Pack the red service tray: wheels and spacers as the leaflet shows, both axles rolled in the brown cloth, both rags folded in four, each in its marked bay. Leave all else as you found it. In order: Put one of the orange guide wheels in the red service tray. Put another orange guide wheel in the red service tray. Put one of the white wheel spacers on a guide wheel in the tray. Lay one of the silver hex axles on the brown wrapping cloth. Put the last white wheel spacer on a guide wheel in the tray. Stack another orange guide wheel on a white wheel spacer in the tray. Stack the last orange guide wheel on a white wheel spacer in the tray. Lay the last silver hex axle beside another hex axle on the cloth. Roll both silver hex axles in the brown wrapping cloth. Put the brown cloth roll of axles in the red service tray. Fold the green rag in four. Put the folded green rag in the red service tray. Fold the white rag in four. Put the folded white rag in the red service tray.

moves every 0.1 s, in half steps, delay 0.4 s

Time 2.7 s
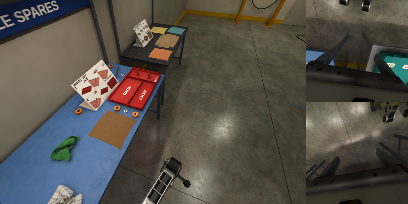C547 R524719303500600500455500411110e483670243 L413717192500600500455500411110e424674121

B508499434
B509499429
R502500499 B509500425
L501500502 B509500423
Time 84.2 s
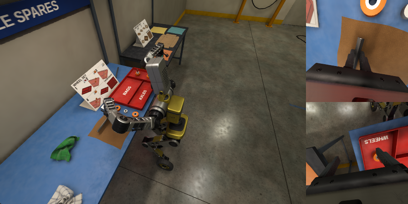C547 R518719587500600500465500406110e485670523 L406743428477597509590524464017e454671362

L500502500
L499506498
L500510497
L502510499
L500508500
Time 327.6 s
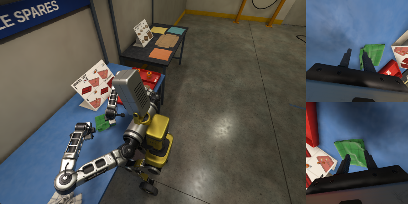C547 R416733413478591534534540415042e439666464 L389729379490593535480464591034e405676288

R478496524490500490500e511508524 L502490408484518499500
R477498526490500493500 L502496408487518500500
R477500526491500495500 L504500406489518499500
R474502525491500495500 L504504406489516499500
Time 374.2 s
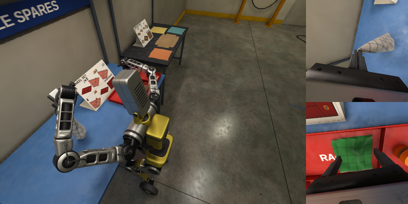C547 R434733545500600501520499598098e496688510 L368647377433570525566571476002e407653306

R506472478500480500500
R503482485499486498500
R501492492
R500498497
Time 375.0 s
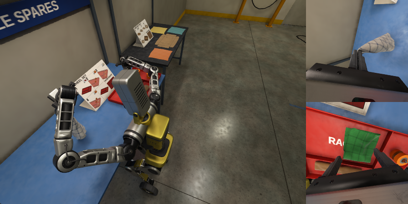C547 R436722536501600501490499600098e500686510 L368647377433570525566571476002e407653306

R498500497498498501460
R494496482496494505460
R490492465495490509467
R484488444491484515500
R481486429489478519500
R480486425489476519500
R479484423486476518500
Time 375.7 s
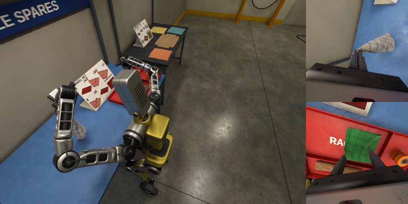C547 R435722534499600500488500599058e501686510 L368647377433570525566571476002e407653306

R479484423486476518500e512496499
R479484423486476518500
R479482423487478520500
R479484423487478520500
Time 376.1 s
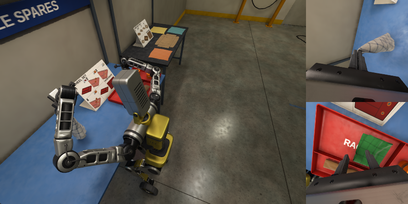C547 R432719522489599493475504597050e505688511 L368647377433570525566571476002e407653306

R480484422486476518500
R480484422486476518500
R479488420485478519500
R478490419483480521500
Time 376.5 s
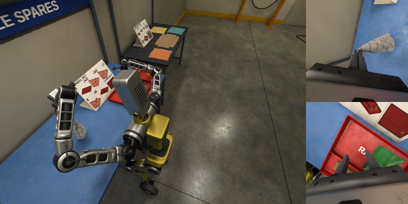C547 R427715503476595479456508589050e507688510 L368647377433570525566571476002e407653306

R475492416481484522500
R476494413481486522500
R477496411481486522500
R477496411480484523500e496500501
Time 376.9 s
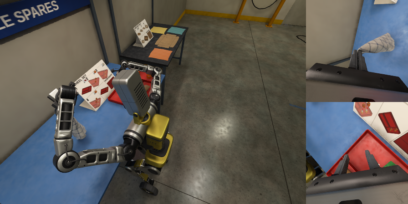C547 R422712486468588465440510579050e507689510 L368647377433570525566571476002e407653306

R476496413480484523500
R476496413480486523500
R477496411480486523500
R477496411480486523500
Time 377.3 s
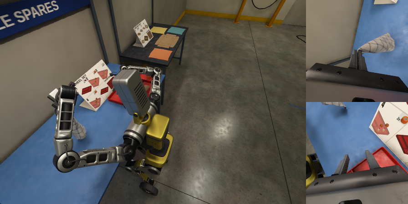C547 R417711467460576450429509570050e506690511 L369647377433570525566571476002e407653306

R477496414480486523500
R478496416481486522500
R483496432486488518500
R490498455490492513500e476502498
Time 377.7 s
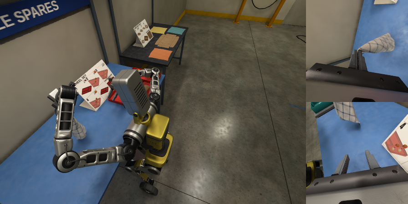C547 R412710447455560434420506560050e502691511 L368647377433570525566571476002e407653306

R496498478
R498498494
hold
hold
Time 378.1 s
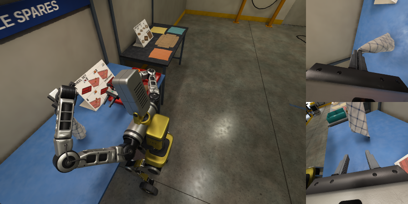C547 R408709429454544423414501551050e494693511 L368647377433570525566571476002e407653306

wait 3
R500502503
hold
R500500500
hold
hold
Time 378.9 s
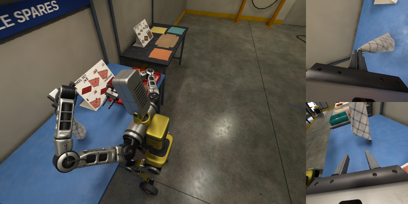C547 R407709427454541421413500550050e492692511 L368647377433570525566571476002e407653306

R499500498498500501500 L501500502506494498500
R499502498497500502500 L501500502512488496500
R499504498497500502500 L501500502516482495500
R496504498497502502500 L500498503522478493500
R496504498494502502500 L500498503524476492500
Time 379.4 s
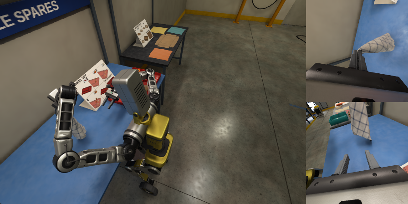C547 R407709427454541421414500550050e492693511 L368647377433570525566571477002e407653306

R496504498494500502500 L498500501523476490500
R496502498495500504500 L500500503523474490500
R496502495495502504500 L500498503524474492500
R498502497495502504500 L500498503524476492500
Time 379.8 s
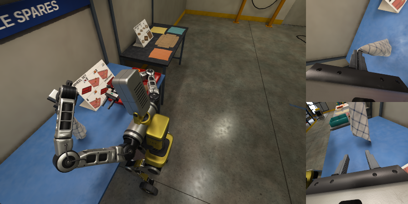C547 R407710426453538420414499551050e492694511 L369647377433570525572570497002e407653306

R496504498497500502500 L500498503524476492500
R496504498496500501500 L500500503524476492500
R496504498494502502500 L500500503524474492500
R498504497495502504500 L498500501524474492500
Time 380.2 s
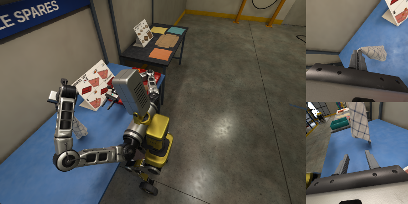C547 R406710426451533419414500552050e492695511 L369647378433570525574563523002e407652307

R498504497495500504500 L500498503522476493500
R496504498495500504500 L500500503524476492500
R496502498494502502500 L500500503523476490500
R498502497494502502500 L498500501523476490500
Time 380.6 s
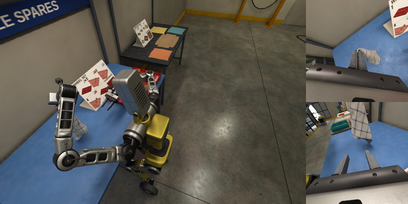C547 R405711425450530419415500552050e492697511 L368647378433570525571552548002e407652307

R496504495495500504500 L498500501524476492500
R495504496497500502500 L500500503524476492500
R496504498497502502500 L500500503524476492500
R496504498495502504500 L500500503524476492500
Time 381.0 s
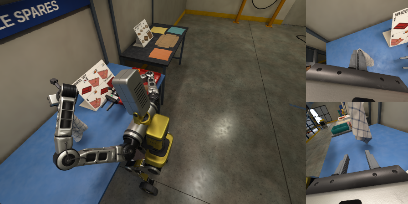C547 R404712425449525418415500553050e492699511 L368646379433570525563537568002e407652308

R496502498495500504500 L498500501524476492500
R498504497494500502500 L498500501523476490500e506494501
R498504497494502502500 L500500503523476490500
R498504497495502504500 L500498503524476492500
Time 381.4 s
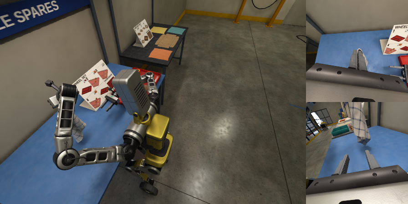C547 R404713424448522418415500553050e491701510 L368646379433570525553522582002e406652308

R496502498497500502500 L498498501524476492500
R497502500497500502500 L498500501518480494500
R499502498 L501500502512486496500
L501500502506494498500
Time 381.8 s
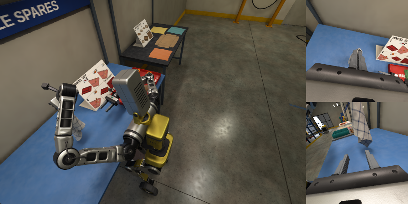C547 R403713423447517417416500554050e491704510 L368646380433570525535500594002e407651308

hold
hold
hold
hold
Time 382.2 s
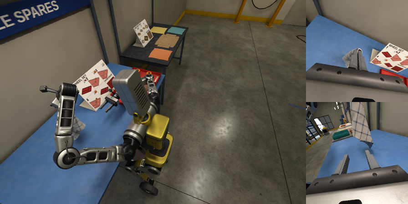C547 R402714423446515417416500554050e491707510 L368646380433570525522487597002e407651309

hold
hold
hold
hold
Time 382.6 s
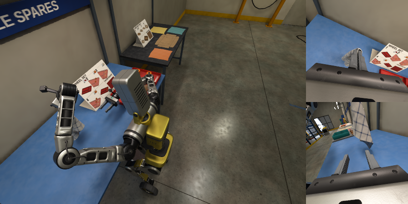C547 R402714423446515417416500554050e491706510 L368646380433570525522487597002e407651309

hold
hold
hold
hold
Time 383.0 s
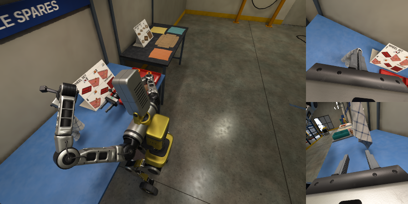C547 R402714423446515417416500554050e491706510 L368646380433570525522487597002e407651308

hold
hold
hold
hold
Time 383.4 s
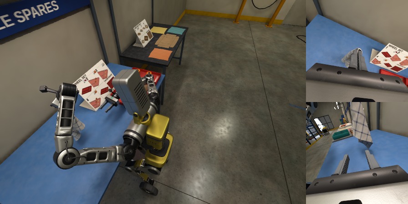C547 R402714423446515417416500554050e491706510 L368646380433570525522487597002e407651308

hold
hold
hold
hold
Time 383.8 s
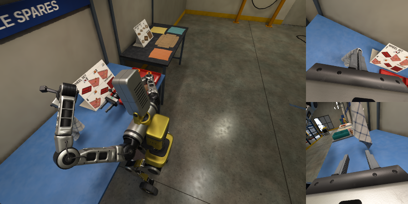C547 R402714423446515417416500554050e491706510 L368646380433570525522487597002e407651308

hold
hold
hold
hold
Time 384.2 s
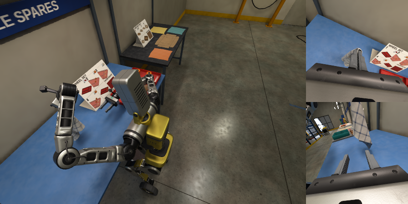C547 R402714423446515417416500554050e491706510 L368646380433570525522487597002e407651308

hold
hold
hold
hold
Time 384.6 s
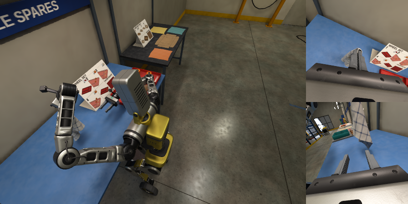C547 R402714423446515417416500554050e491706510 L368646380433570525522487597002e407651308

hold
hold
hold
hold
hold
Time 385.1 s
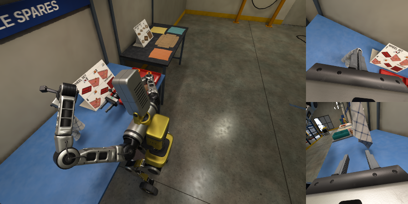C547 R402714423446515417416500554050e491706510 L368646380433570525522487597002e407651308

hold
hold
hold
hold
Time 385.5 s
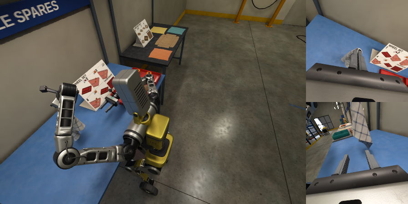C547 R402714423446515417416500554050e491706510 L368646380433570525522487597002e407651308

hold
R492504496 L501492504501500502500
R483506491 L505482509
R475508487500498500500 L507474515501500504500
R468510484 L507468520502500506500
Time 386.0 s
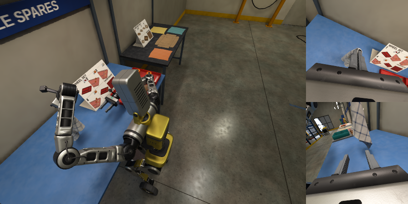C547 R402714423446515417416500554050e491706510 L368646380433570525522487597002e407651308

R465512481500496500500 L507466522503500508500
R467512480 L507466522503500508500
R468512482500498500500 L509466521502500506500
R467512483500498500500 L509466521504500505500
